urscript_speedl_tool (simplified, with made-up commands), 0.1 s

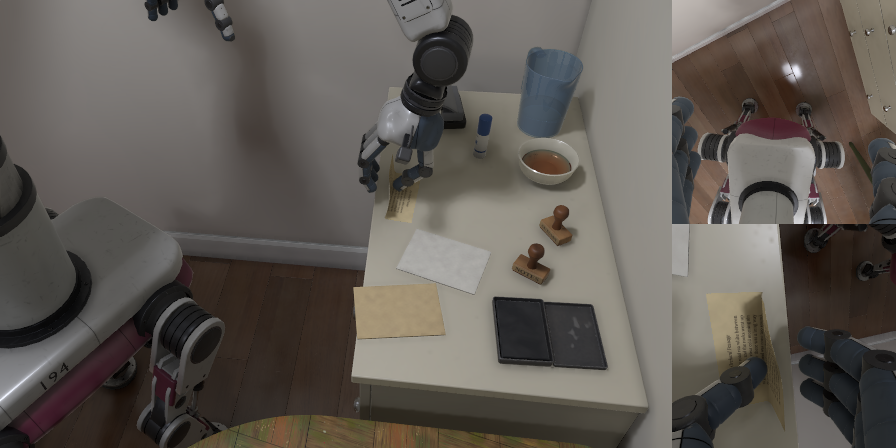R 63 656 735, -28 96 3, -95 -28 14, 24, tips 0 -22 145, 23 19 147, 0 19 147, -23 19 147. L -246 500 959, 0 100 0, 81 0 -59, 126, tips 0 76 145, 23 -74 147, 0 -74 147, -23 -74 147. Camera 694, -2 72 70, 100 3 0

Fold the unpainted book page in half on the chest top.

right: speedl(in_tool([-0.003, -0.005, 0.002, 0.22, 0.01, 0.00]), a=5)
right: rq_move(191)
right: set_thumb([0.000, -0.013, -0.001])
right: set_index([0.000, 0.014, 0.000])
right: set_middle([0.000, 0.014, 0.000])
right: set_ring([0.000, 0.014, 0.000])
left: speedl(in_tool([0.000, -0.001, 0.000, 0.00, 0.00, 0.00]), a=5)
left: rq_move(0)
left: set_thumb([0.000, 0.000, 0.000])
left: set_index([0.000, 0.000, 0.000])
left: set_middle([0.000, 0.000, 0.000])
left: set_ring([0.000, 0.000, 0.000])
